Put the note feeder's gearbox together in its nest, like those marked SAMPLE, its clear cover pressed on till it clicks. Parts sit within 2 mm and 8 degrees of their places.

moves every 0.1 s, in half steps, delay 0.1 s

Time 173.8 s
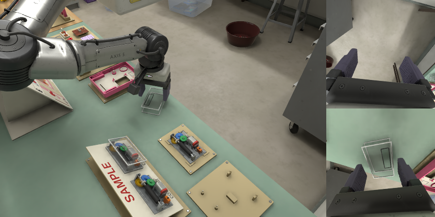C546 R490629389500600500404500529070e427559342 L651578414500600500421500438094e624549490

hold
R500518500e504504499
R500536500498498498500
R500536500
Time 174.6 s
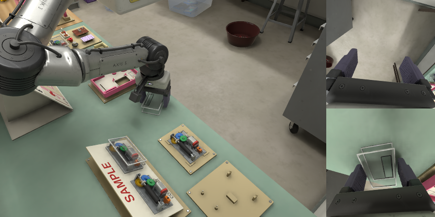C546 R490636389500600500404500528070e429562342 L651578414500600500421500438094e624549490

R500500500500500500460
hold
R500498500500500500460
R500500500500500500460
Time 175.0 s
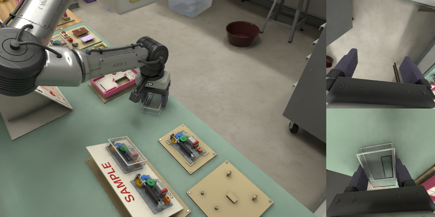C546 R490636389500600500404500528058e429562342 L651578414500600500421500438094e624549490

R500498500500500500490
R500486500500500500490
R501472496500498500490
R509464481500488500500
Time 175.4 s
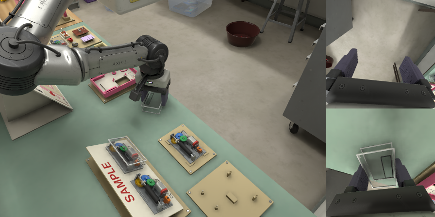C546 R490634389500600500404500528057e429562342 L651578415500600500421500438094e624549490

R523462459500476500500
R539472430500458500500e503456495
R550484406500444500500e512458496
R554490396500438500500
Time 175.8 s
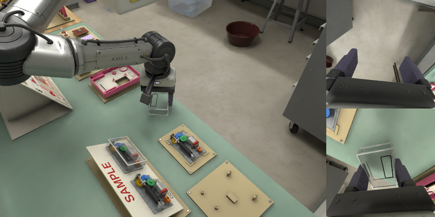C546 R496628378500600500400500504057e428555341 L651578414500600500421500438094e624549490

R554490396500436500500
R554490398500436500500
R551492400500438500500
R543496417498448498500e530490498
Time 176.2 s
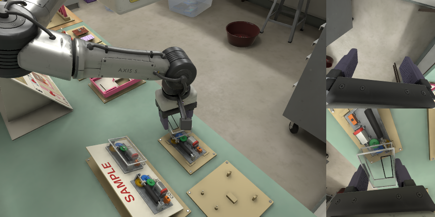C546 R508626355500600501409500459057e432550341 L651579414500600500421500438094e624549490

R530500439498462498500
R518506467500478500500
R504510487
R500510498
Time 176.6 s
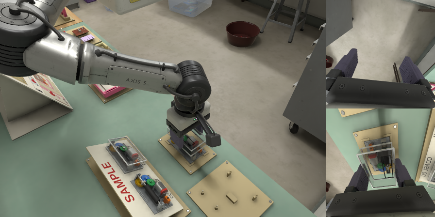C546 R513626344500600501421500439057e437549341 L651578414500600500421500438094e624549490

R500506500
hold
hold
hold
R499504504496498499500
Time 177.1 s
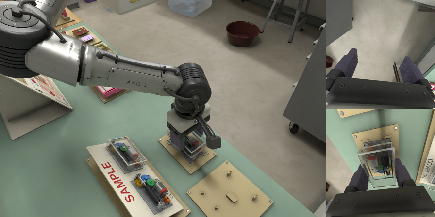C546 R513627344500600500421500439057e438550341 L651578414500600500421500438094e624549490

R499506508493500495500
R499508506491500493500
R498508502491500493500
R500506498
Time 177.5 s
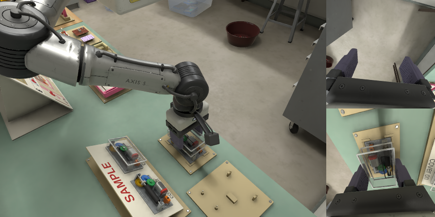C546 R513628345503600496421500439057e437550341 L651578414500600500421500438094e624549490

R503504495
R503506495505500503500
R502508498509500507500
R500508500509500507500
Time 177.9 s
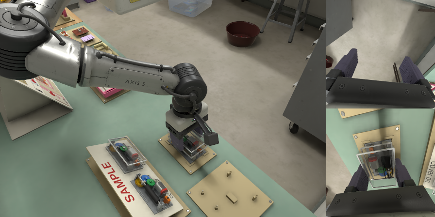C546 R514629345504600495421500439057e437551341 L651578414500600500421500438094e624549490

R500506502
R498504502502500502500
hold
R500500500
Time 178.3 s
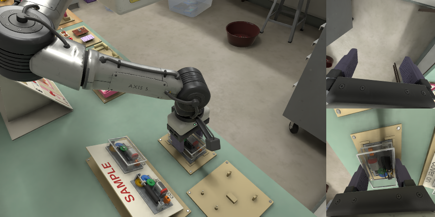C546 R514631345500600499421500439057e439552341 L651578414500600500421500438094e624549490

hold
R500500500
R500506500
R500510500
R500512500
R498514498
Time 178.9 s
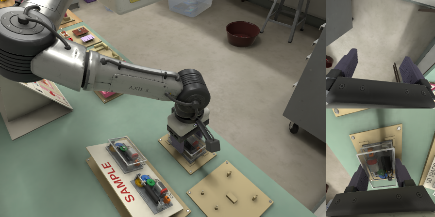C546 R514632345500600500421500439057e439553341 L651578414500600500421500438094e624549490

R498516498
R500516502
R500522502e510506501
R498528502
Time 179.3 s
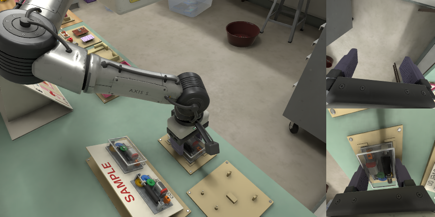C546 R513634344500600500421500439057e439554341 L651578414500600500421500438094e624549490

R498530502
R498532502
R498534502
R498532502
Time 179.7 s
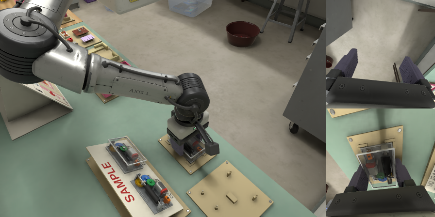C546 R513634344501600500421500439057e440553341 L651579414500600500421500438094e624549490

R498524502
R498514502
R498506502
R498500502
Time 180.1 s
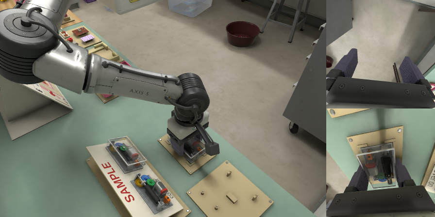C546 R513634344500600499421500439057e439553341 L651579414500600500421500438094e624549490

R498496502
R500494502
hold
hold
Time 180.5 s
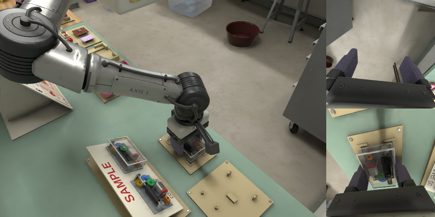C546 R513633345500600500421500439057e439553341 L651578414500600500421500438094e624549490

hold
hold
R500502500
R500506500500500500513
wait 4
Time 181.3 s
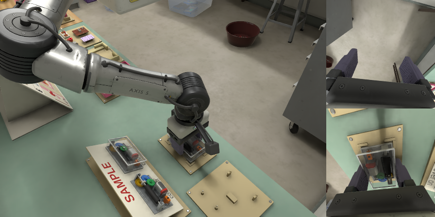C546 R513633344500600500421500439059e439553341 L651578414500600500421500438094e624549490

hold
hold
R500492500
R500482500
R500466500
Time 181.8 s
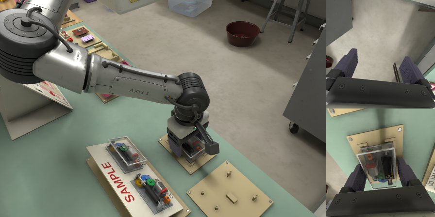C546 R513633345500600500421500439070e439553341 L651578414500600500421500438094e624549490

R498452500
R495438507e484462500 Le500502500
R488434514
R483432521
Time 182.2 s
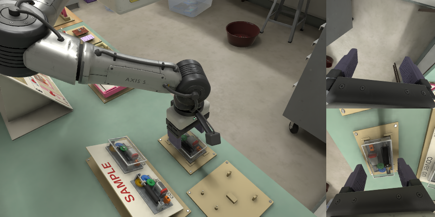C546 R513624345500600500421500439070e437548341 L651578414500600500421500438094e624549490

R481438525
R485452520
R490470514
R495488507
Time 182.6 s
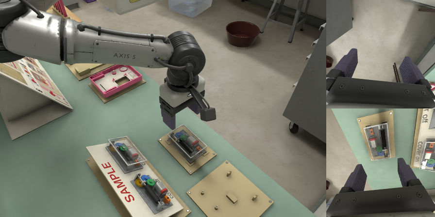C546 R509611350501600499421500439070e431542341 L651578414500600500421500438094e624549490

R500496502
hold
hold
R503512494
R509528489
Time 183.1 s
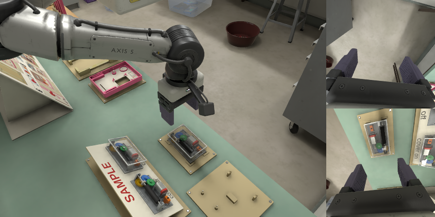C546 R509609350500600500421500439070e431541341 L651578414500600500421500438094e624549490

R515552480502500502500e524520497
R519568475505500503500e536526497
R517572477
R512566484502500502500
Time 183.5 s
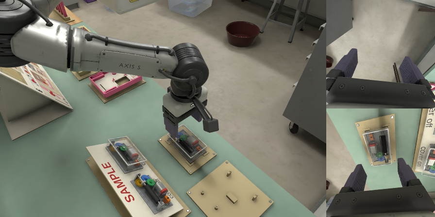C546 R512621346499600502421500439070e437547341 L651579414500600500421500438094e624550490

R505554491
R502544498
R500530500
R500518500
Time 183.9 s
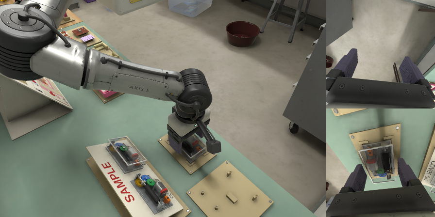C546 R513632344498600503421500439070e440553341 L651578414500600500421500438094e624549490

R500508500
hold
hold
R500500500500500500460
R500500500500500500460
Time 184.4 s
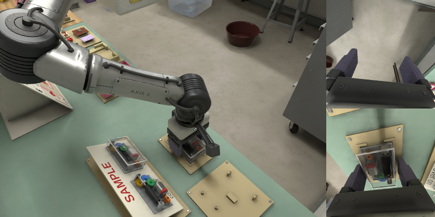C546 R513634344498600502421500439070e440553341 L651578414500600500421500438094e624550490

R500500500500500500460
hold
R500500500500500500460
R500500500500500500490
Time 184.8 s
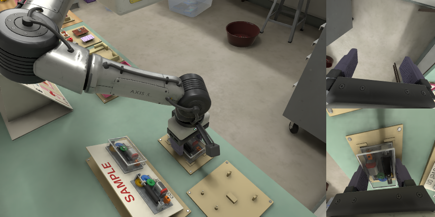C546 R513634344498600502421500439057e440553341 L651578414500600500421500438094e624550490

R500500500500500500490
R500500500500500500490
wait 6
R502498498
R502498498498500498500
R502500498
R500502500498500498500
R500504500498500498500
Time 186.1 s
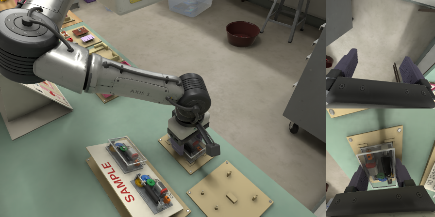C546 R513634344499600501421500439057e440553341 L651578414500600500421500438094e624550490

R500502500498500498500
R500502500
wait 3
R500500500500500500513
hold
hold
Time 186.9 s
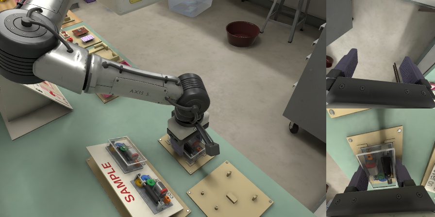C546 R513634344500600500421500439057e439553341 L651578414500600500421500438094e624550490

hold
hold
hold
hold
R500492500
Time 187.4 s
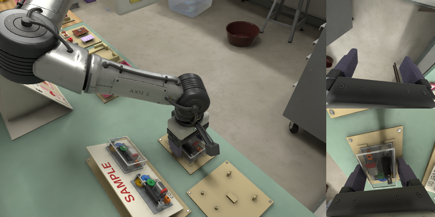C546 R513634344500600500421500439070e439553341 L651578414500600500421500438094e624550490

R500482500
R500466500
R498450502e492470499
R493438507e484462502
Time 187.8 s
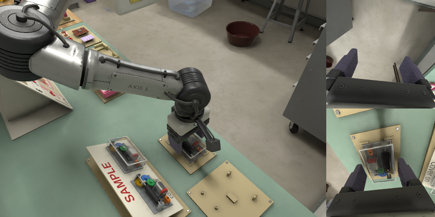C546 R513629344500600500421500439070e438552341 L651578414500600500421500438094e624550490

R488434514
R483434521
R481438525
R487452520
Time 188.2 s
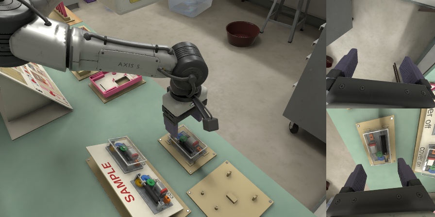C546 R510613348500600500421500439070e432543341 L651579414500600500421500438094e624549490

R492470513
R495486507
R498496502
hold
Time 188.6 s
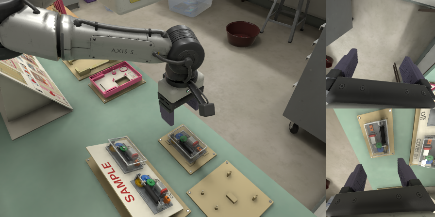C546 R509609350500600500421500439070e431541341 L651578414500600500421500438094e624549490

hold
hold
hold
hold
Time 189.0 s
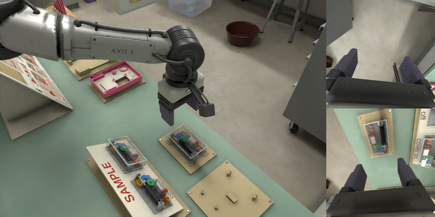C546 R509609350500600500421500439070e431541341 L651578414500600500421500438094e624549490

hold
hold
hold
hold
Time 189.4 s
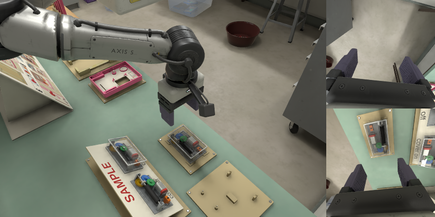C546 R509609350500600500421500439070e431541341 L651578414500600500421500438094e624549490

done
